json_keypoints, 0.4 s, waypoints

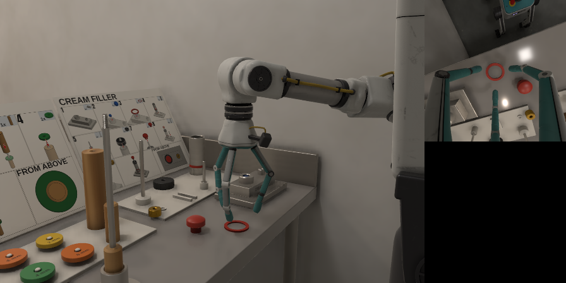R 409 -289 44, 0 1 -100, 74 67 0, 74, tips 0 -43 199, 38 22 199, -37 22 199. Base. Camera 1 391 371, 56 -80 -22, -82 -57 0
{"arm": {"points": [409.1, -289.2, 163.7, 374.3, -320.0, 43.6, 443.8, -257.2, 43.9], "thumb": [0.0, -43.2, 199.4], "index": [37.7, 21.7, 199.0], "middle": [-37.2, 21.6, 199.3]}, "base": [0.0, 0.0, 0.000]}

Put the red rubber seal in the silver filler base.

{"arm": {"points": [409.5, -288.7, 153.9, 374.3, -321.0, 34.2, 444.1, -257.7, 33.6], "thumb": [0.0, -43.5, 199.4], "index": [38.0, 21.9, 199.0], "middle": [-38.1, 22.0, 199.3]}}
